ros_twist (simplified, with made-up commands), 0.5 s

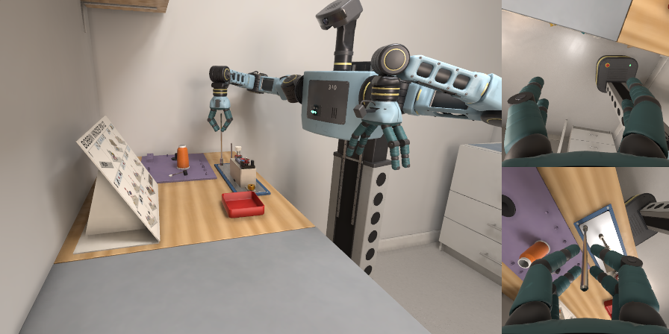R 356 -369 181, 0 0 -100, -78 63 0, 14, tips 19 -15 131, 19 15 131, -19 14 131, -19 -14 131. L 285 360 219, 0 0 -100, 0 -100 0, 112, tips 19 66 131, 19 -66 131, -19 -66 131, -19 66 131. Base. Camera 920 826 406, -49 -82 -29, -86 51 2

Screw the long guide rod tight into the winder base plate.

right_twist: {linear: {x: -0.038, y: -0.005, z: 0.001}, angular: {x: 0.00, y: 0.01, z: 2.21}}
right_gripper: {position: 0.013}
right_thumb: {thumb_x: 0.000, thumb_y: 0.000, thumb_z: 0.000}
right_index: {index_x: 0.000, index_y: 0.000, index_z: 0.000}
right_middle: {middle_x: 0.000, middle_y: 0.000, middle_z: 0.000}
right_ring: {ring_x: 0.000, ring_y: 0.000, ring_z: 0.000}
left_twist: {linear: {x: 0.000, y: 0.000, z: 0.000}, angular: {x: 0.00, y: 0.00, z: 0.00}}
left_gripper: {position: 0.112}
left_thumb: {thumb_x: 0.000, thumb_y: 0.000, thumb_z: 0.000}
left_index: {index_x: 0.000, index_y: 0.000, index_z: 0.000}
left_middle: {middle_x: 0.000, middle_y: 0.000, middle_z: 0.000}
left_ring: {ring_x: 0.000, ring_y: 0.000, ring_z: 0.000}
cmd_vel: {linear: {x: 0.000, y: 0.000}, angular: {z: 0.000}}
